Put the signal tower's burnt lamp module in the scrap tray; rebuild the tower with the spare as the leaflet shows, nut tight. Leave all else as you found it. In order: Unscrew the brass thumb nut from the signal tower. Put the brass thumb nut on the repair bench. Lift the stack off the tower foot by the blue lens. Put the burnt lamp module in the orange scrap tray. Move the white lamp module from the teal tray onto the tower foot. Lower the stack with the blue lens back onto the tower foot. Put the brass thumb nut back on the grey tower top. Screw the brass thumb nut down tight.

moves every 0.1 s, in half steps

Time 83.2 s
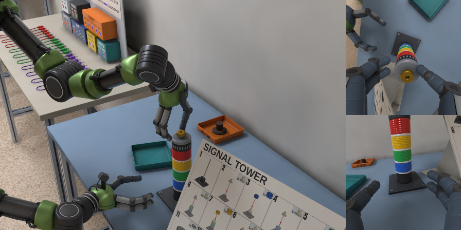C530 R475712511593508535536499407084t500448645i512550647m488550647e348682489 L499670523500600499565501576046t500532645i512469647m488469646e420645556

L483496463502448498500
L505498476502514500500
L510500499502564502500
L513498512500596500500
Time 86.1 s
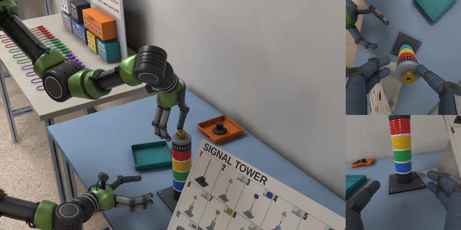C530 R475712511593508535536499407084t500448645i512550647m488550647e348682489 L498670523500600499565501576046t500532646i512469647m488469646e420644555

L505498478502514500500
L510498499502564500500
L513498512500596500500
L511498508500610500500
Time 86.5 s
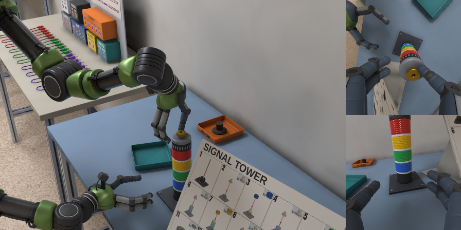C530 R475712511593508535536499407084t500448645i512550647m488550647e348682489 L499670521500600500575500566049t500535646i512469647m488469646e419645555

L504498501500614500500t500497499
L495498495498616500500t500496499
L482498498498616498500t500494499
L474498499498610498500t500492499
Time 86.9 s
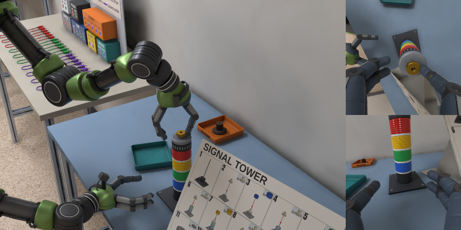C530 R475712511593508535536499407084t500448645i512550647m488550647e348682489 L500670521499600501600501508052t500538646i512469647m488469646e416652561

L481498487498580498500t500490499
L495498473498536500500t500488499
L522498485500470500500t500487499
L543498508500412500500
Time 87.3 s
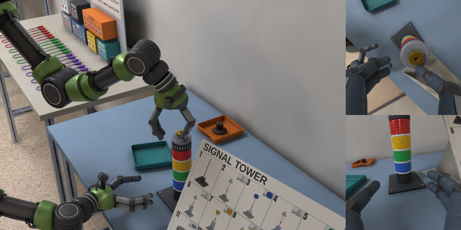C530 R475712511593508535536499407084t500448645i512550647m488550647e347682489 L499670518500600500598500481043t500529645i512469647m488469646e416653562

L534498535500374500500t500502500
L508500547500358498500t500505500
L469498534500352498500t500505500
L446496509501358496500
